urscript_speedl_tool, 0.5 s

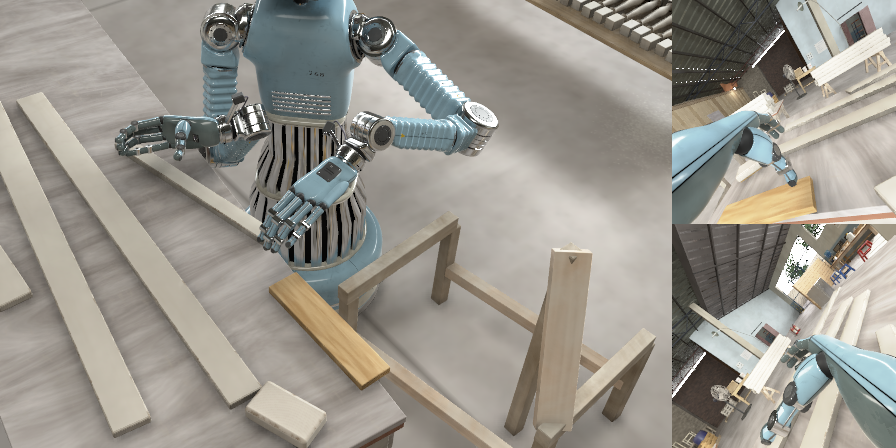R -363 1090 1334, -30 -4 -95, -95 0 30, 108, tips 16 23 126, 25 155 127, 7 155 127, -11 156 122, -28 156 103. L -56 1128 1148, -23 97 -9, 62 22 76, 93, tips 16 -61 127, 26 -170 120, 7 -172 125, -13 -175 116, -32 -164 95. Camera 2022, 2 70 72, 100 -3 0

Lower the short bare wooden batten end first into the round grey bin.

speedl(in_tool([0.000, 0.000, 0.000, 0.00, 0.00, 0.00]), a=5) # right
rq_move(0) # right
set_thumb([0.000, 0.000, 0.000]) # right
set_index([0.000, 0.000, 0.000]) # right
set_middle([0.000, 0.000, 0.000]) # right
set_ring([0.000, 0.000, 0.000]) # right
set_little([0.000, 0.000, 0.000]) # right
speedl(in_tool([-0.040, -0.015, 0.024, -0.29, -0.66, 0.39]), a=5) # left
rq_move(34) # left
set_thumb([0.000, 0.000, 0.000]) # left
set_index([0.000, 0.000, 0.000]) # left
set_middle([0.000, 0.000, 0.000]) # left
set_ring([0.000, 0.000, 0.000]) # left
set_little([0.000, 0.000, 0.000]) # left
